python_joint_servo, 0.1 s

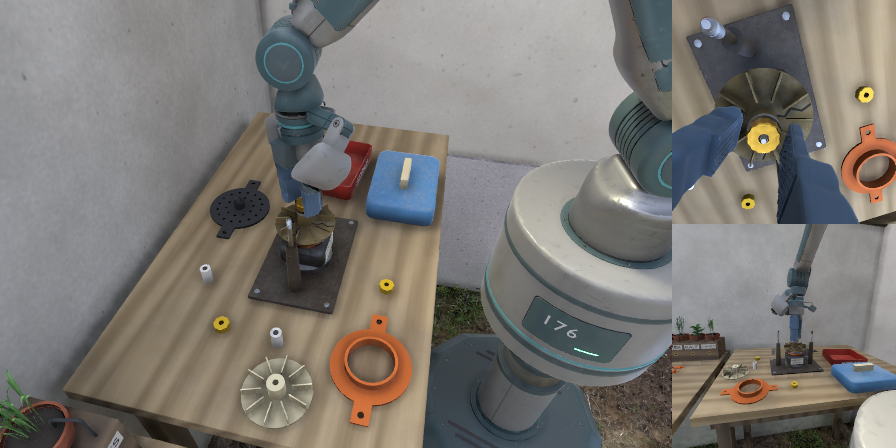R joints 63 28 107 4 49 -51, 272 -442 141, 2 9 -100, 25 96 9, 36. Torso joints 163. Base. Camera 711 -124 620, -61 -38 -69, -52 85 0
arm.servo_j([1.100, 0.493, 1.867, 0.078, 0.852, -0.897])
arm.gripper.move(0.036)
torso.move(0.163)
base.move(0.000, 0.000, 0.000)

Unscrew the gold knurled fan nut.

arm.servo_j([1.101, 0.487, 1.879, 0.109, 0.808, -0.406])
